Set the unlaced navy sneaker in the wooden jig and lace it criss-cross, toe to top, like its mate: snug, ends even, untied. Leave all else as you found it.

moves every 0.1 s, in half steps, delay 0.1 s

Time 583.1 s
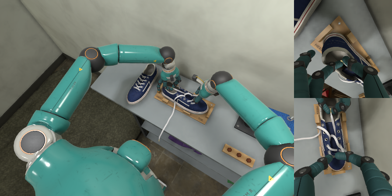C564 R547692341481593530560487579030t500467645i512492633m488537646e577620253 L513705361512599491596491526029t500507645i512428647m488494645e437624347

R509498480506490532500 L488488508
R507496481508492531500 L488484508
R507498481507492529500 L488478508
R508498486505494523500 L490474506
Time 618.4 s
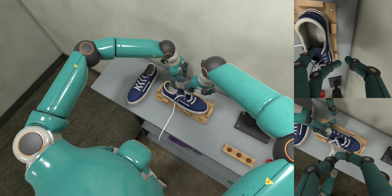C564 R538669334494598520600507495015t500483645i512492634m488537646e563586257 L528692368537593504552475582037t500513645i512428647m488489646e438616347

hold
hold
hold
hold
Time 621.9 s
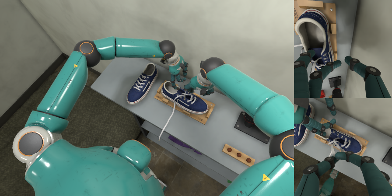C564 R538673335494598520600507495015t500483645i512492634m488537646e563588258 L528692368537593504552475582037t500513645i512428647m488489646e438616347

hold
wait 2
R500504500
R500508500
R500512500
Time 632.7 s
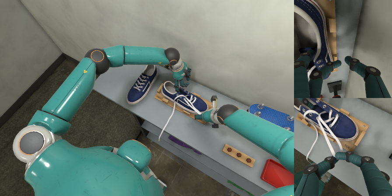C564 R549698313488595530599512503015t500483645i512492634m488537646e576595243 L533703367537593504552476582037t500513645i512428647m488489646e444624344

R490494504494508499500
R487492506494508499500
R485494510496508500500
R486496511496506500500
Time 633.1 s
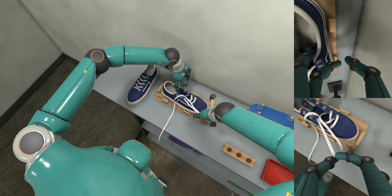C564 R547697314490596527599511497015t500483645i512492634m488537646e574593246 L533703367537593504552476582037t500513645i512428647m488489646e444624344

R490498511
R494500509497502499500
R498500504
hold
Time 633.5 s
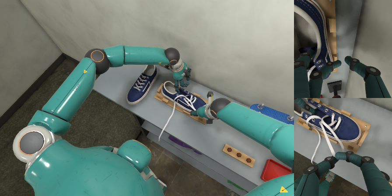C564 R545697316491596525599511494015t500483645i512492634m488537646e573593249 L533703367537593504552476582037t500513645i512428647m488489646e444624344

hold
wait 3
R501498502500498500500 L500496500
R502498503499496498500 L500490500
R503496505499496498500 L500480500
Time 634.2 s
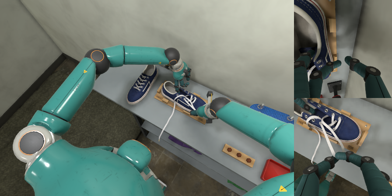C564 R545696317491596525599511495015t500483645i512492634m488537646e573593249 L533702367537593504552476582037t500513645i512428647m488489646e443623344

R502496506499494498500 L500472500
R504494507500492496500 L497464499500502500500
R504494507500492496500 L493464497501506502500
R503494508498494497500 L485474491502516506500
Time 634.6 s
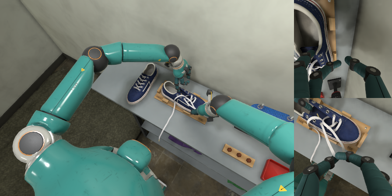C564 R546695318492597524600508500015t500483645i512492634m488537646e572593249 L532696366537593504553476581037t500513645i512428647m488489646e442619345

R503496508498494497500 L476488485499526510500
R503496508500492496500 L470500479499532513500
R503496508500492496500 L467504478499534513500
R503496508498492497500 L467504478500534514500e493492504
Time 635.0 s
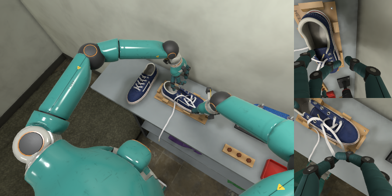C564 R547694319493597523600506505015t500483645i512492634m488537646e572594251 L527693363530595498569480569037t500513645i512428647m488489646e440618346

R503498508498492497500 L466506477500534514500e495492503
R502498511500492496500 L467508478500534512500e497496502
R500494512501494497500 L472504482499530510500e496498500
R498500508501496497500 L481510489500520507500
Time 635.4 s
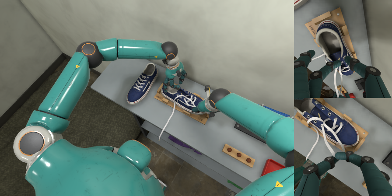C564 R547693322495598521599503511015t500483645i512492634m488537646e571594252 L520694358519598492586487549037t500513645i512428647m488489646e438617346

R497504507499496498500 L491516494500510504500
R498500508502496499500 L499508498
R500500507
R501500502500498500500
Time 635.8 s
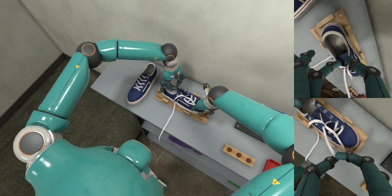C564 R547694323495597522599502514015t500483645i512492634m488537646e571595253 L518697357516598491590490543037t500513645i512428647m488489646e439618347

hold
hold
R500502500
hold
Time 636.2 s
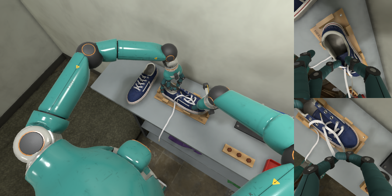C564 R547693323495598521599502514015t500483645i512492634m488537646e571595253 L518697357516598491589490543037t500513645i512428647m488489646e439618347

hold
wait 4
R503500501502496499500 L502500499
R507500503502492499500 L505500497
R511502502504488500500e506504494 L510500494
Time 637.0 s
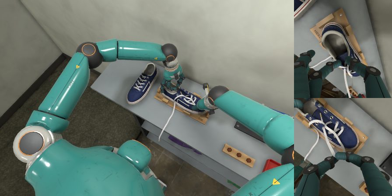C564 R547694323495597522599501516015t500483645i512492634m488537646e571595253 L518697356516598490589490543037t500513645i512428647m488489646e439618346

R515504505506484498500e509506492 L513500491
R517504504506482498500e511510491 L512500492
R515506505504482500500 L507500496
R510502508503484498500 L503498498
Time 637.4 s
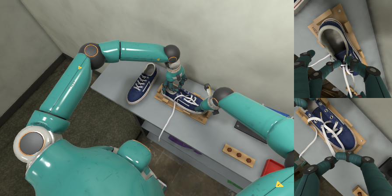C564 R551694324493597525596500529015t500483645i512492634m488537646e573597251 L520697355516598491589490544037t500513645i512428647m488489646e441618346

R504504510502488496500
R495502510
R490500511498500497500
R489500509
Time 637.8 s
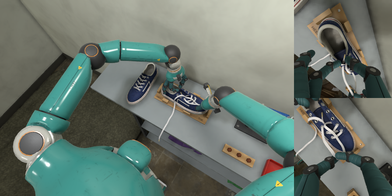C564 R550695327494597525594497534015t500483645i512492634m488537646e572598253 L521697355516598491589490544037t500513645i512428647m488489646e441618346

R492500505
R497500502
R500500500499500498500
R500500500
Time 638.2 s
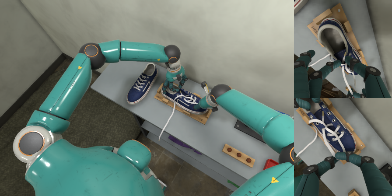C564 R549695327495597524594497534015t500483645i512492634m488537646e571598254 L521697355516598491589490543037t500513645i512428647m488489646e441618346

hold
L503500501
L514496503501494494500
L527490504502490489500
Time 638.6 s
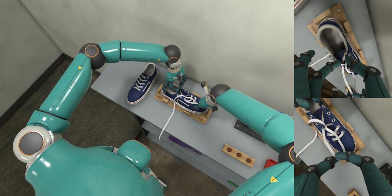C564 R549695327495597524594496534015t500483645i512492634m488537646e571598254 L522697355518598491589488545037t500513645i512428647m488489646e441618345

L540482510506484480500
L552478512507478474500
L558478513508476471500
L557482511508478471500
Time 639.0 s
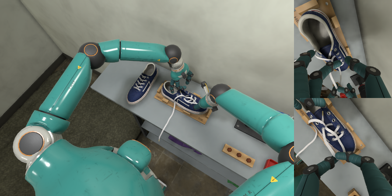C564 R549695327495597524594496534015t500483645i512492634m488537646e571598254 L533692358535594500578471556037t500513645i512428647m488489646e442617345

L543498508506484480500
L528512503504490488500
L517524501
L509528499501498497500
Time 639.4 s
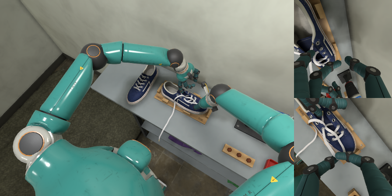C564 R549695327495597524594496534015t500483645i512492634m488537646e571598254 L540694359544589506569462561037t500513645i512428647m488489646e444618344

L504528500
L504522502
R498500501500502500500 L502518503
R497502502 L501516502
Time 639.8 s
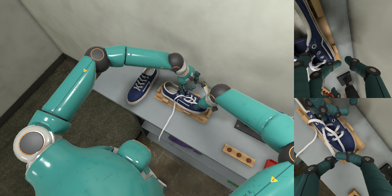C564 R549695327495597524594496533015t500483645i512492634m488537646e571598254 L541699359545589506569461561037t500513645i512428647m488489646e445622344

R492504503498504501500 L497512502
R490504504499506503500 L493508504
R488504508499506503500 L488504508
R486506511498506501500 L485504510
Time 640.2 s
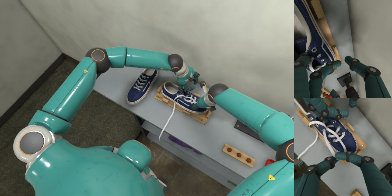C564 R547696328495597524595498530015t500483645i512492634m488537646e570598256 L540700360545589506569461562037t500513645i512428647m488489646e444623344

R483508514 L483504511i500498499
R481508515500504500500 L483504511i500497499
R487506513500504500500 L485502510i500496498
R491504508500504500500 L488500508i500496498
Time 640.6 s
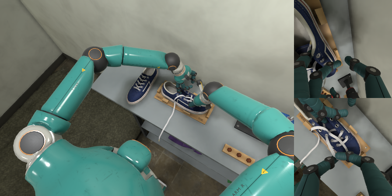C564 R544698331495597523596498527015t500483645i512492634m488537646e567600260 L536700362545589506569462562037t500513645i512428647m488489646e442622346

R496502505 L492494505i500496499
L495486503i500499500
R500500500 L498480501i500503502
L497476499
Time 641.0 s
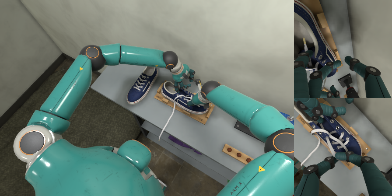C564 R543698332495597523597498526015t500483645i512492634m488537646e567600260 L535698362545589506569461561039t500513645i512424646m488489646e440621346

L496470498i500503501
L493466497499502503500
L481476493496508509500
L466490488495514518500
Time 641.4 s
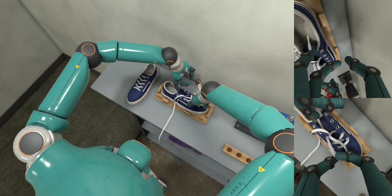C564 R543698332495597523597498526015t500483645i512492634m488537646e567600260 L533692361542591504571464560037t500513645i512428647m488489646e438617347

L455504486493520523500
L448510486491522527500
L448516486491522527500
L455516486493520526500
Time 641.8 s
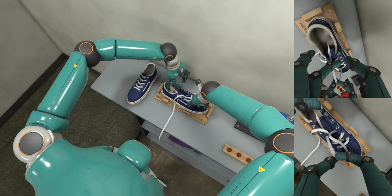C564 R543698332495597523597498526015t500483645i512492634m488537646e567600260 L522694358525597494585481550037t500513645i512428647m488489646e437617347

L470518491495514518500
L485516495498506508500
L494510499499502503500
hold
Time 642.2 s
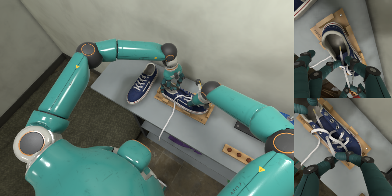C564 R543698332495597523597498526015t500483645i512492634m488537646e567600260 L518697357516598490589490544037t500513645i512428647m488489646e438618347

hold
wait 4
R499500503500496500500
R500500504502492499500
R500500507502488499500e498500504
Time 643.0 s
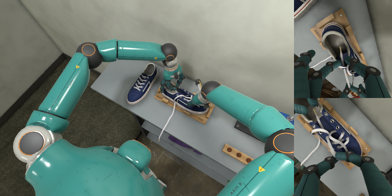C564 R543698332495597523596498528015t500483645i512492634m488537646e567600260 L518697357516598490589490544037t500513645i512428647m488489646e438618347

R499500510503486498500
R499502510503488498500
R500500507502492499500 L500500500
hold
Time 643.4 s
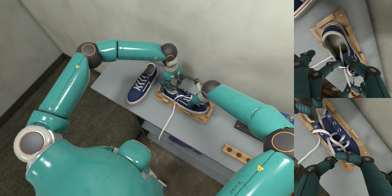C564 R543698334494597525593496536015t500483645i512492634m488537646e567601261 L518697357516598490589490544037t500513645i512428647m488489646e438618347

R500500500
hold
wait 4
L498500501502508499500
L499502503502516499500
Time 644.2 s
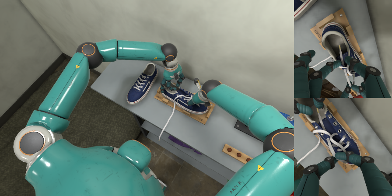C564 R543698334494597525593496537015t500483645i512492634m488537646e567601261 L518697357516598490589490544037t500513645i512428647m488489646e438618347

L498502504503524498500
L496504505505532497500
L495504508507536496500
L495504508505536497500
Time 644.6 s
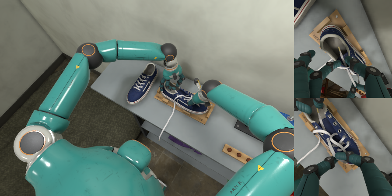C564 R543698334494597525593496537015t500483645i512492634m488537646e567601261 L517698358516598490596487524037t500513645i512428647m488489646e438620347

L495502508504536495500
L495504508504536495500
L495504508507536496500
L497504507507534496500
